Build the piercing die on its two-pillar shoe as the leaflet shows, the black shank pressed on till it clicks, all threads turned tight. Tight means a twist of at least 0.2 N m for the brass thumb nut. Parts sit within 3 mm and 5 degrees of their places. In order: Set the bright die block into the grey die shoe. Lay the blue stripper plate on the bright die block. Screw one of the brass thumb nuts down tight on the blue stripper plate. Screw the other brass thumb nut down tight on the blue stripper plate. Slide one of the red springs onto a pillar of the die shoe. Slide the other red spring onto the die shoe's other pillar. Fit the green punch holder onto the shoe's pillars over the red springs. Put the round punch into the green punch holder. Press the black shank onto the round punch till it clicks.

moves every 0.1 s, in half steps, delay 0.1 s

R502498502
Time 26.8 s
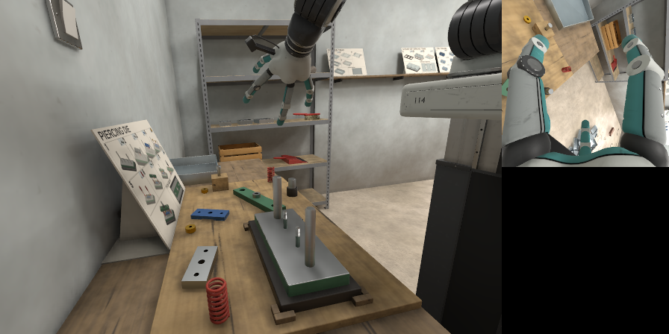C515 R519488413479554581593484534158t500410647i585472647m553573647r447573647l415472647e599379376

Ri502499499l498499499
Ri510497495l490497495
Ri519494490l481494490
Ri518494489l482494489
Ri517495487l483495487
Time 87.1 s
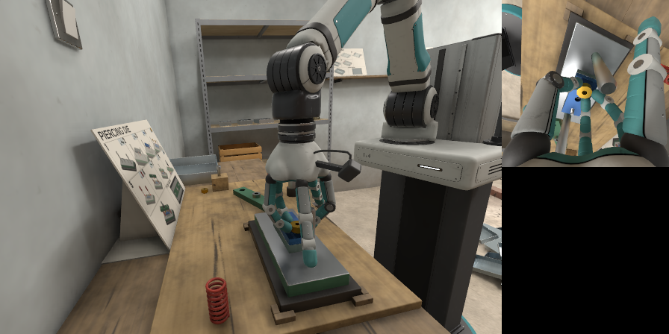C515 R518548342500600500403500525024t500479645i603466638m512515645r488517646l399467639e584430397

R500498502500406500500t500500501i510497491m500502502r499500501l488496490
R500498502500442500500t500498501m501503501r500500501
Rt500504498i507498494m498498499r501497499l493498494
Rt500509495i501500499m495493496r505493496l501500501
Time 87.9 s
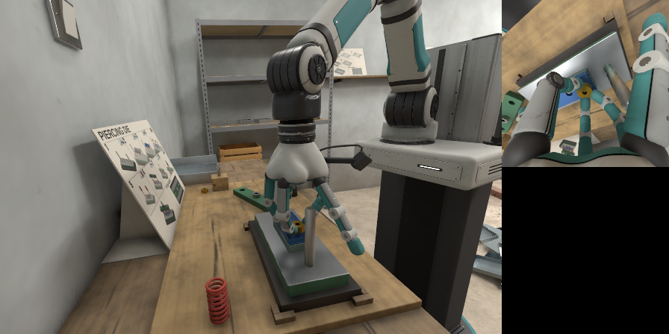C515 R518548342500600500405500470019t500481645i605466636m510514645r490514645l396466636e584430397

R500498502500548500500l506502504
R502498502500586500500l506502504
R502496502500604500500l506502504
R500498502500606500500
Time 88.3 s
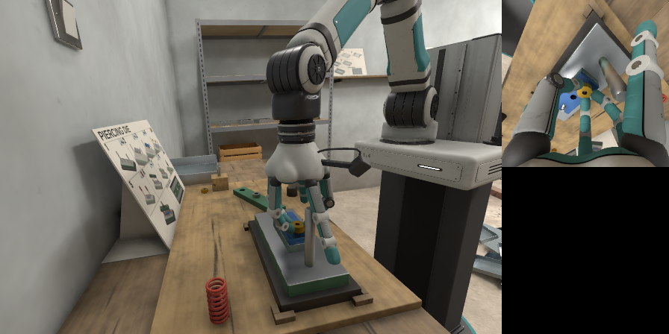C515 R518548342500600500401500514020t500481645i601467640m510514645r490514645l402468641e584430397

R500498502500604500500
R502496502500602500500t500508496m496495497r504495497
R502496502500570502500t500503499m498498499r502498499l499500500
Rt500499500m500499500r500499500l499500499
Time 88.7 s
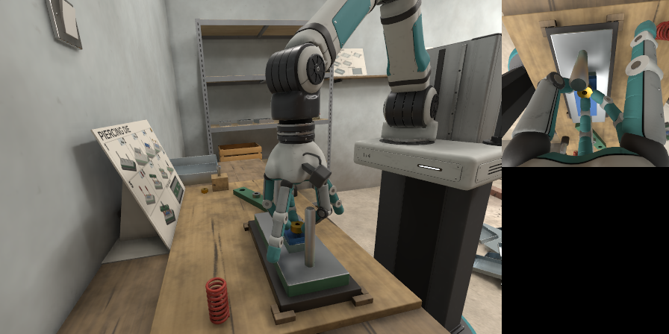C515 R518548342501600500437500578020t500481645i600467640m510514645r489515645l406469643e584431397

R500498502498470500500m501500500r499500500
R500498502498422498500t500499499m500500499l501500500
R502498502500400500500r500500499
R502498502500394500500l501500500
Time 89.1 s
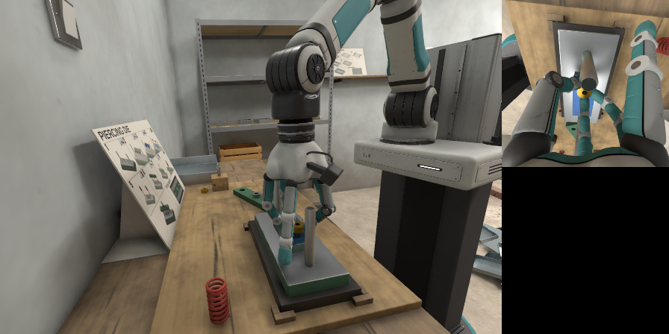C515 R518548342500600500416501554023t500480645i600467640m511515645r487515646l409470645e584430397

R502498502500394500500r502500499l495499497
R500500502500396500500m501500500l494498496
R500498502500420500500t500499502i513496489m502503501r501500501l476492482
R500498502500460500500t500498502r499502501
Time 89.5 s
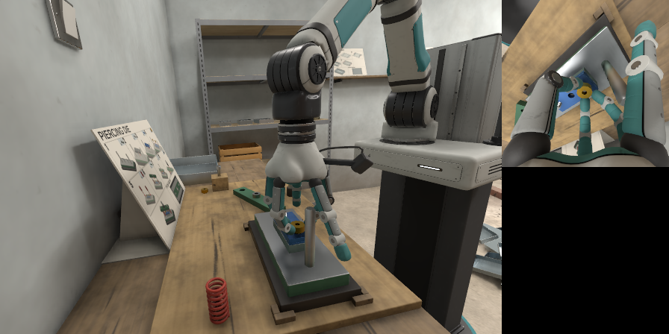C515 R518548342500600500402500480024t500479645i601467639m511516645r488516645l409470645e584430397

Rt500501500i509497492m499499500r501499500l482494486
Rt500508496i501500499m495493497r504494497l494498495
R502498504500524500500t500511494i496501504m493490495r507491495l501500501
R502498504500566500500t500508496i494502505m496494497r504494496l505502504
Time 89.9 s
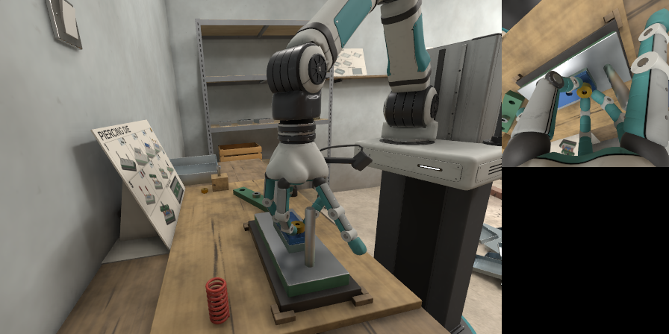C515 R518548342500600501404500472021t500480645i608465633m510514644r489515645l392465634e584431397

R500496502500596500500t500508496i494502504r504493496l505502504
R500496502500604500500t500509496i495502504m495494497r504492496l505502504
R502496502498606500500i495502504l505502503
R502496502498606500500i494502504r504491496l504501502
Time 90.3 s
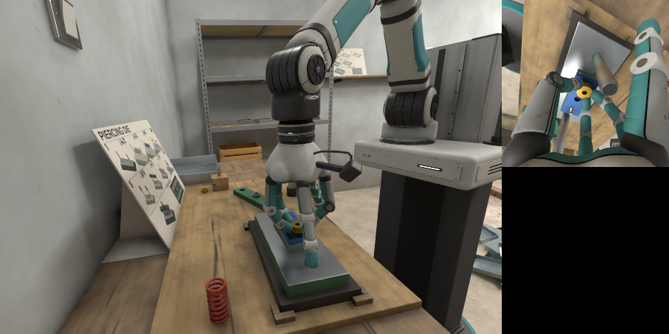C515 R518548342500600500409500540020t500481645i602467638m510513645r490515645l398467638e584431397

R502498502500592500500t500506497i498501501m497496498r503494497l501500500
R502498502500552500500t500501499i502499498m499499499r501498499l498499499
R502498502500502500500t500499500i505498497m500500499r500500499l496499498
R502498502500448500500t500499500m501500500
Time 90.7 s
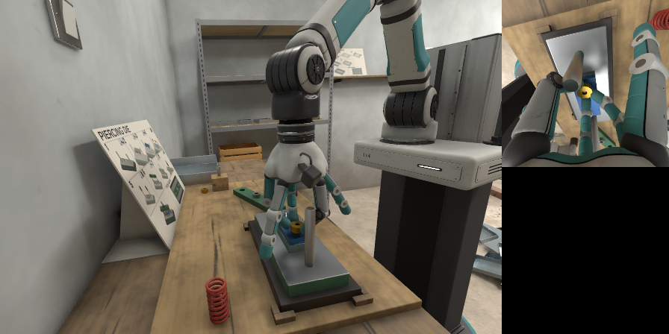C515 R518548342500600500441501581021t500481645i600468640m510514645r490516646l399467639e584430397

R502498502500410500500t500499500m501500500r499500500
R500498502500398500500
R500498502500396500500m500499499
R502498502498396500500
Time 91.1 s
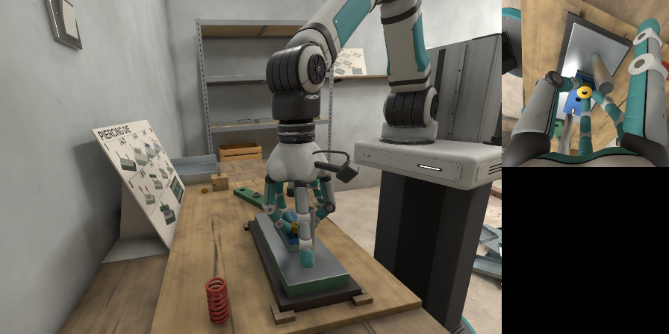C515 R518548342500600500404500529024t500479645i602467638m511515645r489516646l397467638e584430397

R502498502498400500500t500499502i510497491m501502502r499501501l490496491
R500498504500434500500t500498501
Rt500503498i507498494m499498499r502497498l493498494
R500498502500496500500t500510495i497501502m495493496r505492496l500500499
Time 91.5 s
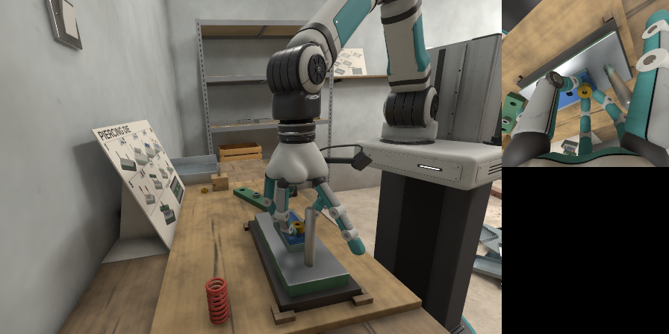C515 R518548342500600500404500471026t500478646i610464632m512517647r488517647l391464632e584430397

R502498502500504500500t500499501i502499498m500499500r500500501l497499497
R502498502500540500500t500498501m501501501r499502501
R500498502500582500500t500503499i501499499m498498499r501498499l499500500
R500498502500602500500t500509496i495502504m495493496r504493496l506502505
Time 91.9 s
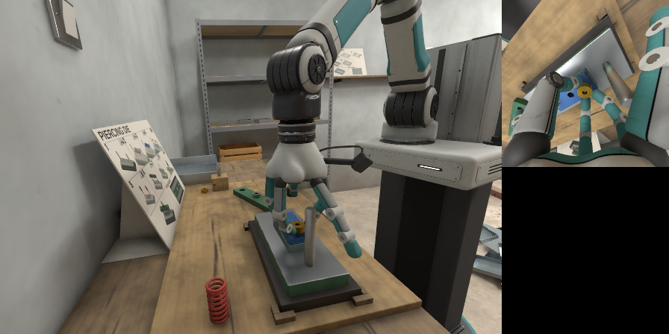C515 R518548342500600500400500491024t500479646i612464630m512515646r489516646l388463630e584430397

R500498502500604500500t500511495i494502505m494492495r505492495l506502505
R502498504500604500500t500510495i494502505m494493496r505490495l507502506
R502496502500604502500i494502504
R502496502500578502500t500504498i499500501m498497498r502495498l499500500
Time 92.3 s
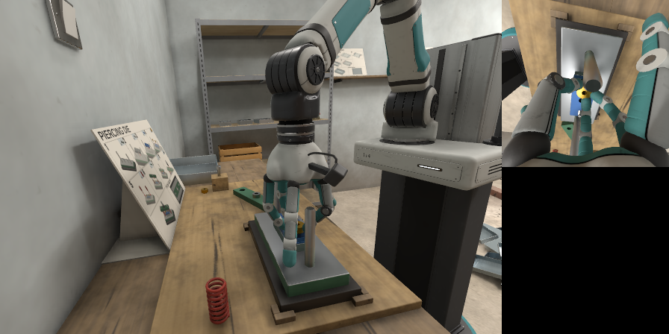C515 R518549342500600500423500564019t500481645i605466635m510513645r491515645l397467638e584431397

R502498502500534500500t500499500i503499497m501500500r499500500l497499498
R502498502498480500500r499500500
R502498502498430500500t500499500m500501500r499500500
R502498502500404500500t500499500r499501500
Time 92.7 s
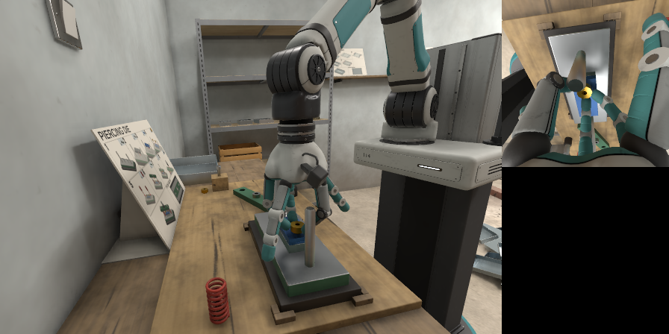C515 R518548342500600500430500571023t500480646i606465634m511515646r489517646l395466636e584430397

R500498502500396500500i501500500m501500499r500501499
R500498502500394500500t500499500
R500498502500396500500t500500499
R502498502500412500500t500501501i505498496m500500501r500498501l492498493
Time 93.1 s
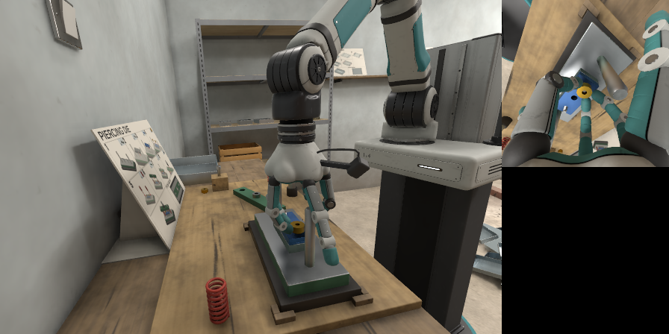C515 R518548342500600500400500501024t500479646i608465633m511515645r489517645l395466636e584430397

R502498504500452500500t500500501m501502501r498500501
R500498504500486500500t500504498i501500499m498498499r501496498l496499496
Rt500510495i496501504m495493496r505492496l503501502
Rt500512494i494502505m493491495r506491495l506502505
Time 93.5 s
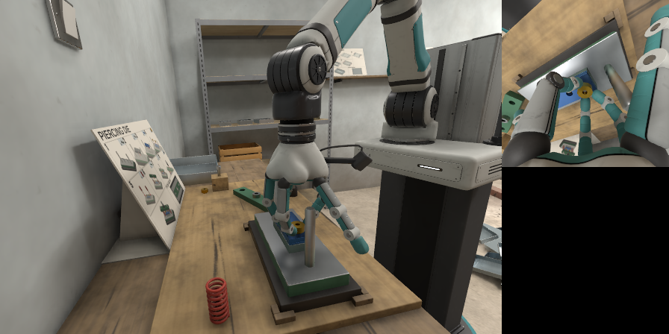C515 R518548342500600500405500470022t500480645i611464631m511515645r489515645l389464631e584430397

Ri494502505m494492496r505493496l506502505
Ri494502505l506502505
R500496502500516500500i494502505l506502505
R500496502500556500500i494502504l506502504
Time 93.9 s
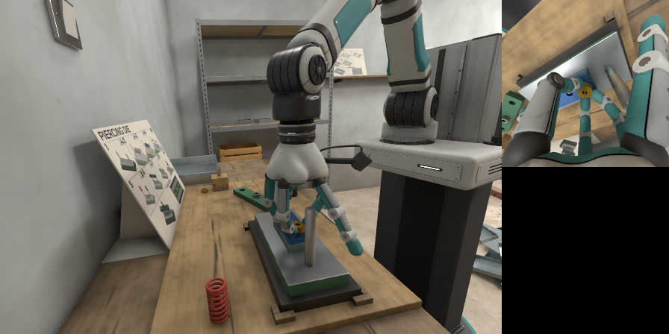C515 R518549342500600500404500472019t500481645i604466637m511514645r490514645l396467637e584430397

R500498502500590500500i495502503l507502504
R502498502500604500500
R502496502500606500500i495502503l506502503
R502496502500606500500i494502504l506502503
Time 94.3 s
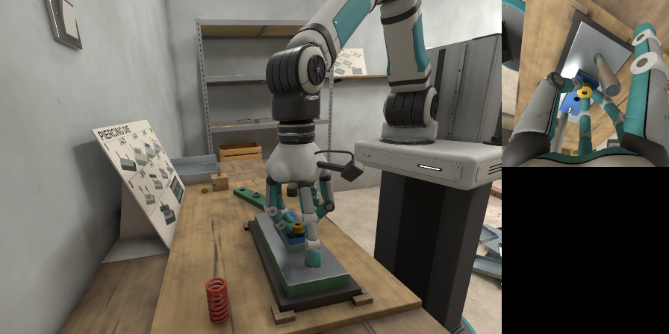C515 R518549342500600500407500537019t500481645i598468640m510514645r489514645l404469642e584431397

R500498502500598502500t500507496i496501502m496494496r504495497l504501502
R500498502500560502500t500502499i501499499m499498499r501498499l499499499
R502496500498514500500t500499500i504499497m501500500r500501500l496499498
R500498500498460500500l496499498
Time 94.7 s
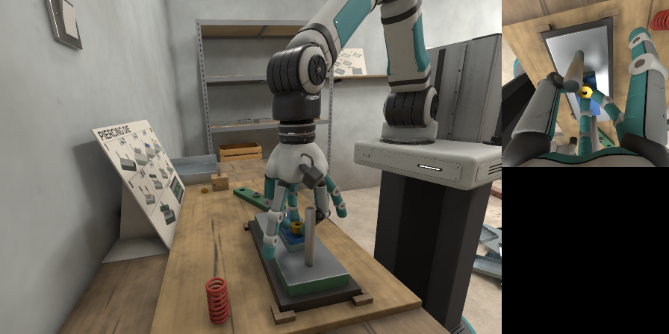C515 R518548342500600500441500581021t500481645i595469642m511515646r489515645l407470643e584430397

R500498502500416500500t500499500m501500500r500500499
R502498502500398500500t500499500m501501500r500500499
R502498502500394500500t500499500
R502498504500394500500m500501500
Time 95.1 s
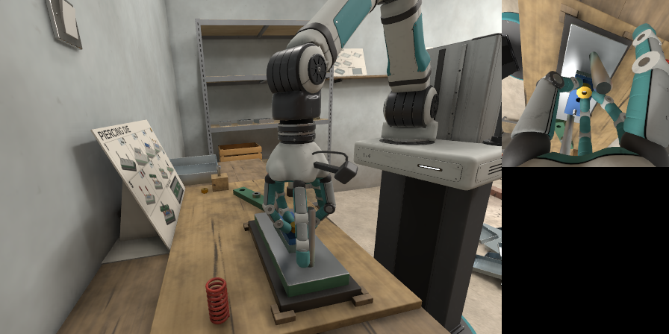C515 R518548342500600500405500532024t500479645i598469640m512515646r487516645l404469642e584430397

R500498504500398500500t500498501i511496493m500501501r499503502l488496492
R500498502500428498500t500502501i515495489m499499501r501500502l483494487
R500498502500468498500t500503501r502499501l486495489
Rt500501500m499499500r501499500
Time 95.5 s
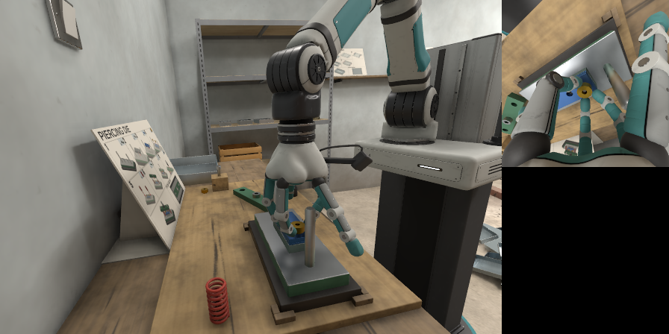C515 R518548342501600500404501471025t500479647i609465633m512516647r487517647l392465633e584431397

Rt500505497i501500499m497496497r503496497l500500501
R500498502500532502500t500508495i496501504m495494496r504494496l506502505
R500498502500576502500t500506496i493502506m497496497r502496497l506502505
R502498502500600500500t500507496m496496497r502496497l507503506
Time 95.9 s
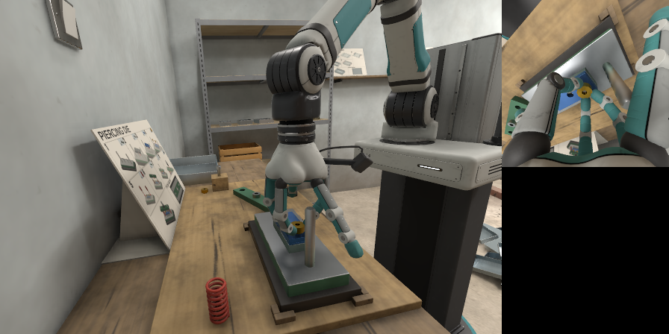C515 R518549342500600500401500487020t500481646i610465632m510514646r490515645l393465634e584431397

R500498502500604500500t500508496i494502505m496495497r503494497l504501503
R500496504500604500500t500509496i494502505m495494496r504492496
R502496504500604500500t500509495i494502504m495493496l501500501
R502496502500586502500t500505498i499500501m497496498r502496498
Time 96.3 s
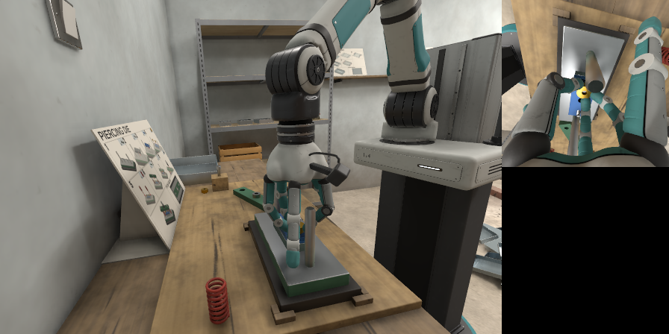C515 R518549342501600500421500561020t500481645i602467638m510513645r490515645l400467640e584431397

R502496502500544502500t500500499i504499497m499500500r500499500l498500499
R502498502498492500500t500499500m500501500r499500500
R502498502498440500500t500499500r499500500
R502498502500406500500t500499500m501500499r499501499
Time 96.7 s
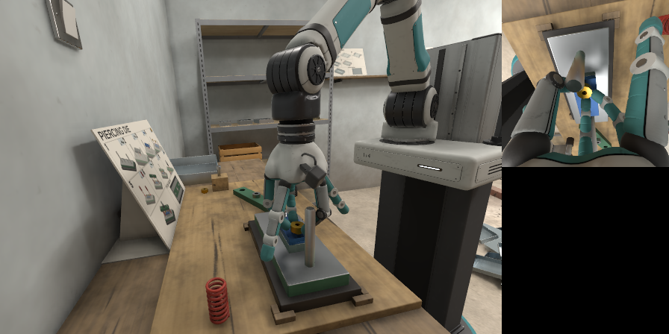C515 R518549342500600500433500574023t500480645i604466637m510515646r489516646l399468640e584430397

R502498502500396500500
R500498502500396500500
R500498504500396500500
R500498502500406500500t500499501i508497493m500501501r499501501l487496489
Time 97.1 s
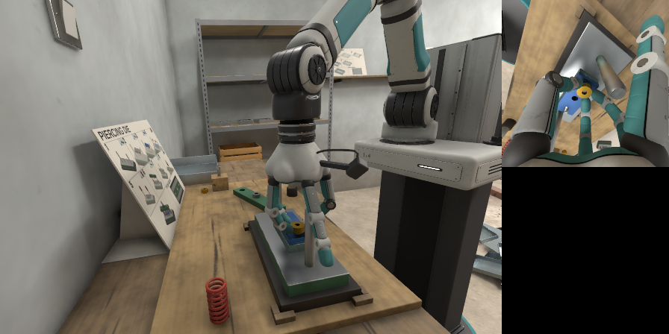C515 R518548342500600500400500506024t500479645i605466636m511515645r488517645l400468640e584430397

R500498502500444500500t500498501m501502501r500498501
R502498502500480500500l490496491
Rr502497501
R500498504500510500500t500503499m499498499r501500499
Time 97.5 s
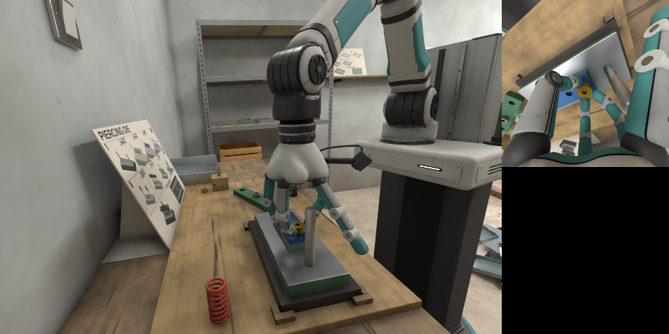C515 R518548342500600500405500470026t500477646i612464630m512517646r488516646l390464632e584430397

R500498504500548500500t500508496i498501502m496494497r503496497l500500499
R500498502500586500500t500502501i500500499m499498501r501499501l497499497
R502498502500604500500t500500501m500501500r500500501l497499497
R502498502500606500500t500505498i499500501m498497498r502497498l498499498
